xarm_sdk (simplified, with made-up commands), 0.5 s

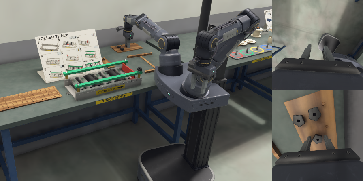R 85 -838 24, 0 0 -100, 0 -100 0, 44. L 267 446 333, 0 0 -100, 34 -94 0, 43. Base. Camera 1012 1426 981, -36 -79 -49, -92 38 6
right.set_servo_cartesian([85.0, -837.6, 24.3, -180.0, -0.1, 0.0])
right.set_gripper_position(336)
left.set_servo_cartesian([267.1, 445.8, 332.6, 179.8, 0.1, 20.2])
left.set_gripper_position(334)
base.move(0.0, 0.0, 0.0)

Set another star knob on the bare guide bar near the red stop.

right.set_servo_cartesian([85.0, -837.8, 24.7, -179.9, -0.1, 0.0])
right.set_gripper_position(190)
left.set_servo_cartesian([267.1, 446.0, 332.5, 179.8, 0.1, 20.2])
base.move(-0.1, -0.1, 0.0)
